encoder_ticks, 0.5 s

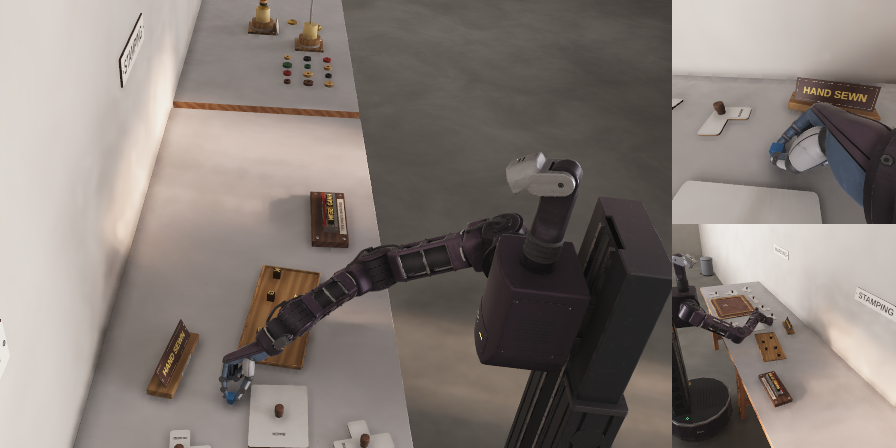R joints 56 15 -67 80 30 -49 86, 608 97 807, 8 63 -77, 99 -13 0, 4, tips 13 27 104, 13 50 106, 5 37 54, -8 34 49, -18 34 45. Torso joints 577. Base. Camera 427 1104 1983, 1 -81 -58, -99 -7 9
2687,2213,1289,2953,2393,1490,3023,4,13,27,104,13,50,106,5,37,54,-8,34,49,-18,34,45,577,0,0,2048

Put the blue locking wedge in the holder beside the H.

2601,2221,1349,2969,2301,1578,3112,0,14,35,102,14,43,103,5,37,54,-8,34,49,-18,33,45,577,0,0,2048
